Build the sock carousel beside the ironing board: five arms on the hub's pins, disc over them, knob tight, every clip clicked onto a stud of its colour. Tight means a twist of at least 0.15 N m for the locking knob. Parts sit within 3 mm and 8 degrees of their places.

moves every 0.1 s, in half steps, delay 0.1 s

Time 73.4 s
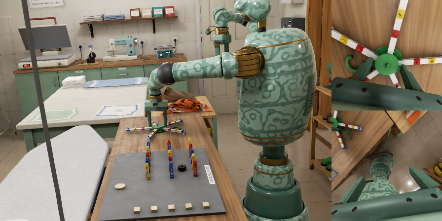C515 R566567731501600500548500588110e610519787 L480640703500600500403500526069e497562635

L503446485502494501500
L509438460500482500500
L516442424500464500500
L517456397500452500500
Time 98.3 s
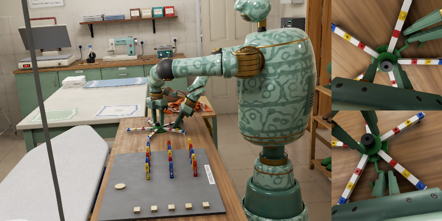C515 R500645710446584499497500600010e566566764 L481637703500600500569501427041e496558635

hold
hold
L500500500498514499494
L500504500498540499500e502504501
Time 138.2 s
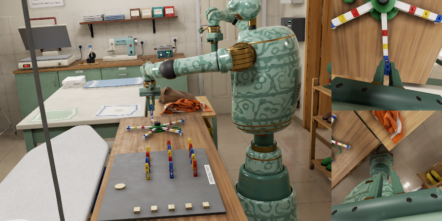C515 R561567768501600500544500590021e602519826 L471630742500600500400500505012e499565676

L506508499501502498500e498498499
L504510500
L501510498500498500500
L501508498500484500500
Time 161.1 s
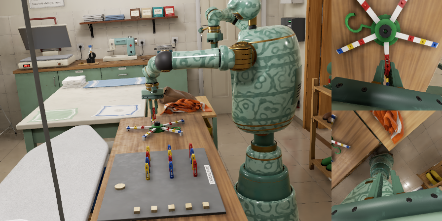C515 R561567768501600500544500590021e602518826 L476630725500600500400500507012e494553658

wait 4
L500506496500498500500
L500512496
L501512498
L500510500501496503500
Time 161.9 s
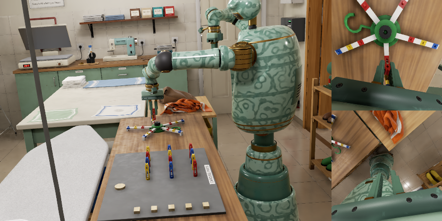C515 R561567768501600500544500590021e602518827 L476632724500600500400500506012e494554658

L500508500501484503500
L501506498500472500500
L501506498500464500500
L500508500500466500500e500490507
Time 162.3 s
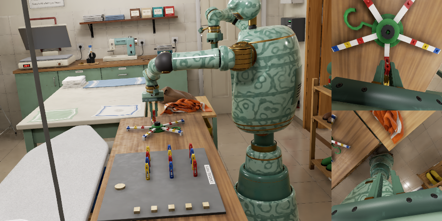C515 R561567768501600500544500590021e602518827 L476633724500600500400500491012e495554658

L500510500500480500500e499496509
L501512498
L501518498
L501522498
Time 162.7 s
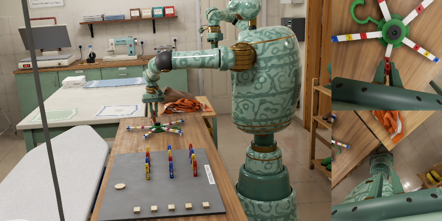C515 R561567768500600500544500590021e602519826 L475635724499600500402499478012e494553659

L501522498
L501520498
L501512498
L501504498
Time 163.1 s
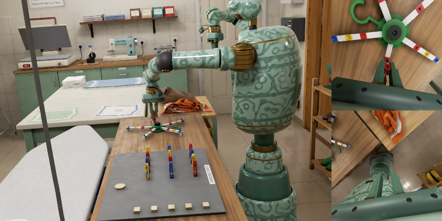C515 R561567768501600500544500590021e602519826 L476635724499600500402499478012e494553659

L501496498
L501490498
hold
L500492500500500500500
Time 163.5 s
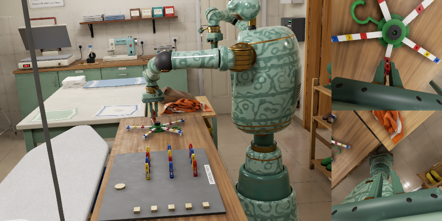C515 R560567768501600500544500590021e602519826 L476634724500600500402500478012e494553658

hold
hold
hold
L501502498
L501506498
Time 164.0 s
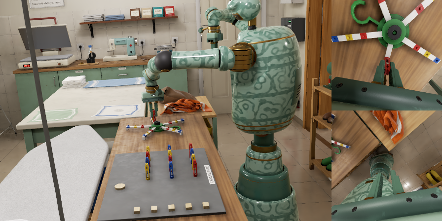C515 R560567768501600500544500590021e602519826 L475633724500600500402500478012e494553658

hold
hold
hold
L503498499500500500521
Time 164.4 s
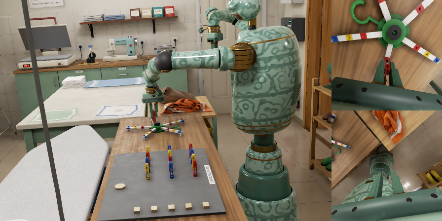C515 R560567768501600500544500590021e602519826 L475634724500600500402500478012e494553658

hold
hold
L500500500
L500494500
L500484500
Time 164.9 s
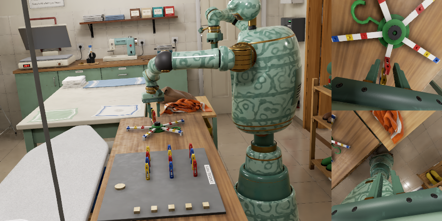C515 R561567768501600500544500590021e602519826 L476634724500600500402500478033e494553658

L502470489
L506458473
L511460443500502500500
L514468409500504500500
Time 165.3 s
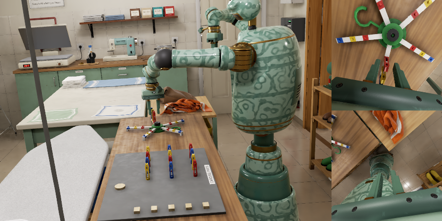C515 R560567768501600500544500590021e602519826 L476627720500600500402500479033e494548651

L516480387500506500500
L518490376498506499500
L519496374498506499500
L519498374498506499500e541498386
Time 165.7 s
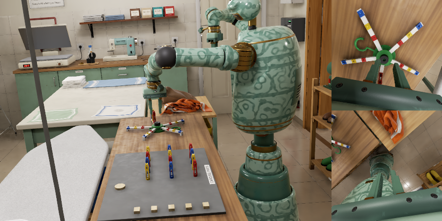C515 R560567768501600500544500590021e602519826 L480623695499600500402499483033e499546625

L520500373499506497500
L519500372499506497500
L519502372498506499500
L522502371497506498500
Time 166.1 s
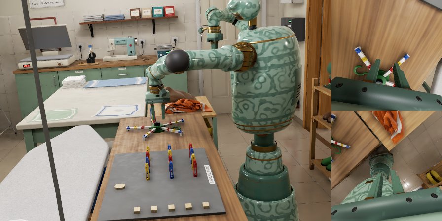C515 R561567768501600500544500590021e602519827 L484623668499600501401499487033e513549600

L522502371497506498500
L520502373498506499500
L520502373498506499500
L520502373498506499500
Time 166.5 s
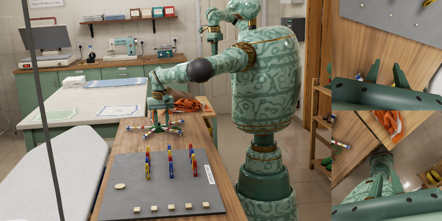C515 R561567768501600500544500590021e602519827 L488623641499600501400500492033e535556582

L521502375498506499500e598534459
L519502382498506499500e592534469
L517506397498504499500e571530482
L514508416498504499500e555520488
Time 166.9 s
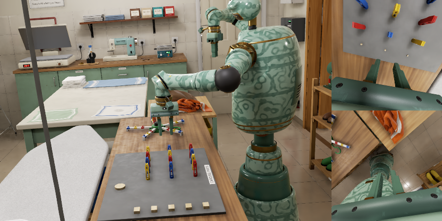C515 R561567768501600500544500590021e602519827 L492623615499600501400499496033e555563575

L509508442e535512494
L507510464e521508497
L504508483e507506500
L502504494498500499500
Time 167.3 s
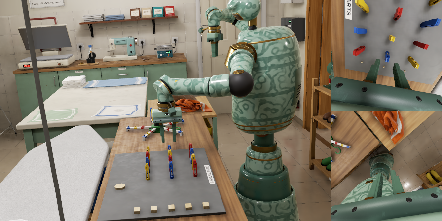C515 R561567768501600500544500590021e602519826 L493625604500600501400500498033e560565575

hold
hold
L500510500
L498522499
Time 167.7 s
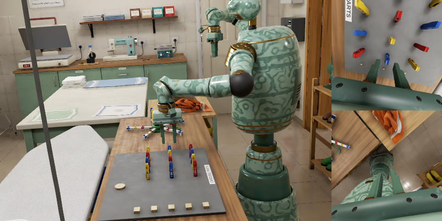C515 R561567768501600500544500590021e602519826 L493626604500600500400500498033e560565575

L498536499500498500500
L500544500
L500538500
L500526500
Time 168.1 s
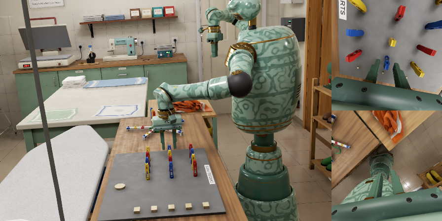C515 R561567768501600500544500590021e602519826 L493634604500600500400500497033e558565575

L500512500
Le504510500
hold
hold
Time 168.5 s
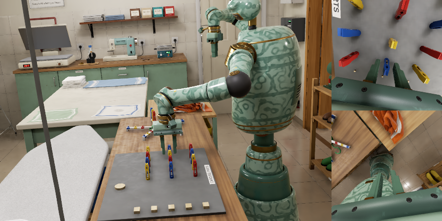C515 R561567768501600500544500590021e602519826 L493637604500600500400500497033e558567575

L502500501500500500467
hold
L500500500
hold
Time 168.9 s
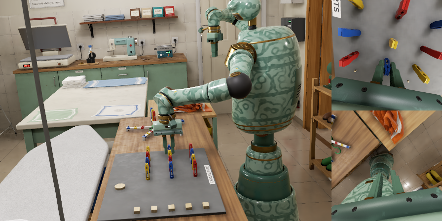C515 R561567768501600500544500590021e602519826 L493637604500600500400500497012e558567575

L500498500
L500488500
L502478504
L505468522500504500500
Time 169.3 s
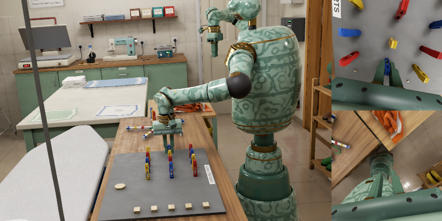C515 R560567768501600500544500590021e602519826 L493635604500600500400500497012e558566575

L507464548500508500500
L511468579500514500500
L514478604500520500500e449486512
L515488620500522500500
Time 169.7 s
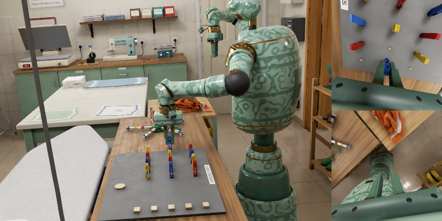C515 R561567768501600500544500590021e602519826 L495629617500600500400500505012e552563576

L518492623500522500500
L518496623500524500500
L518498626503524499500
L519500629503524499500
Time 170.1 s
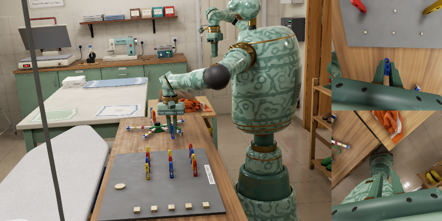C515 R561567768501600500544500590021e602519826 L499627644500600499402500522012e531556584

L518500626503524499500
L518498626502524501500
L518498626502522501500
L518498626503522499500
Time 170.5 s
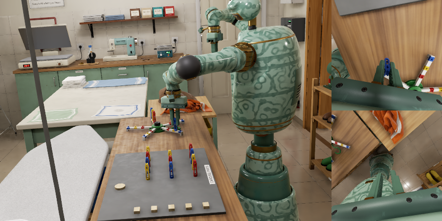C515 R560567768501600500544500590021e602519826 L503627671499600499408500539012e508550606

L518498626503524499500
L520500627503524499500
L520500627502522501500e461490634
L519500622502522501500
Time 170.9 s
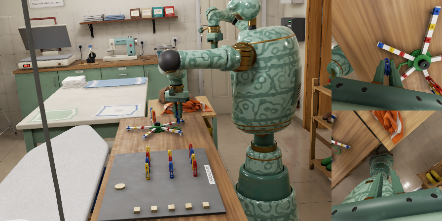C515 R560567768501600500544500590021e602519826 L507628698500600499416501555012e496547635

L515500612503520499500
L512504591503516499500
L509506570502514501500
L507506545502508501500
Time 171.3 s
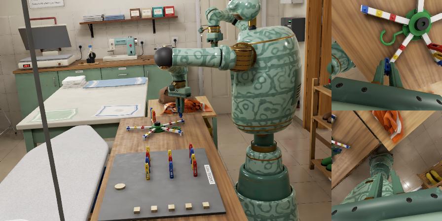C515 R561567768501600500544500590021e602519826 L511629720500600499425501566012e494549656

L504508524502504501500
L501506510
hold
hold
